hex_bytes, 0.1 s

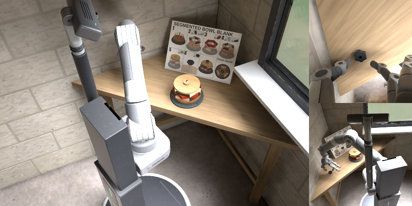R -235 1285 1417, -14 99 -6, 37 0 -93, 57, tips 0 -41 176, 30 122 159, 0 39 178, -30 124 157. Base. Camera 1355, -4 75 66, 100 6 0

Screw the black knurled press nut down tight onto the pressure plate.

8037FF80A7F887574BA05800800800800800800800800800800800800800800800
